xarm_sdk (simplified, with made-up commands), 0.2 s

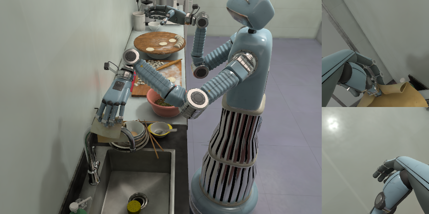R 517 1 1360, 53 83 -19, 84 -50 19, 108, tips 16 23 126, 25 155 127, 7 155 127, -11 156 122, -28 156 103. L 456 638 1189, 14 13 -98, 13 -99 -11, 0, tips 14 -80 126, 26 -90 127, 6 -95 128, -11 -90 122, -28 -93 106. Camera 0 1304 1841, 28 -75 -60, -94 -35 0
right.set_servo_cartesian([516.9, 0.8, 1360.0, 133.8, -74.4, 104.4])
right.set_gripper_position(850)
right.move_thumb(16.1, 22.8, 126.3)
right.move_index(24.9, 155.2, 127.3)
right.move_middle(6.5, 155.1, 127.3)
right.move_ring(-11.4, 155.8, 122.5)
right.move_little(-28.0, 155.9, 103.0)
left.set_servo_cartesian([455.8, 638.0, 1189.1, -173.8, -8.7, 6.5])
left.set_gripper_position(0)
left.move_thumb(14.1, -80.1, 126.0)
left.move_index(26.3, -89.9, 127.2)
left.move_middle(6.3, -94.9, 127.8)
left.move_ring(-11.0, -90.5, 121.9)
left.move_little(-27.8, -93.0, 105.8)

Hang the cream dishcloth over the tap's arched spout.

right.set_servo_cartesian([517.1, 1.3, 1360.0, 133.7, -74.4, 104.4])
left.set_servo_cartesian([454.6, 642.2, 1168.5, -174.3, -8.8, 7.1])
left.move_thumb(18.0, -98.2, 118.2)
left.move_index(22.3, -80.0, 123.5)
left.move_middle(5.6, -87.0, 125.0)
left.move_ring(-11.0, -90.4, 122.0)
left.move_little(-27.6, -93.5, 105.8)
